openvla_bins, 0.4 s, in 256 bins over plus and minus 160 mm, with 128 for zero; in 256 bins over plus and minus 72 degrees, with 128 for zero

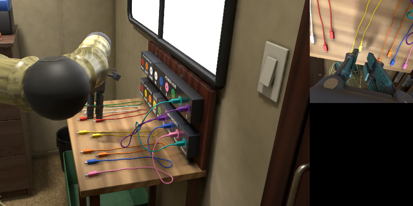R -207 29 1143, -11 92 38, 22 40 -89, 26. Camera 1366, 4 -91 -41

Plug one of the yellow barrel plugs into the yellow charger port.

146 160 153 129 124 126 59
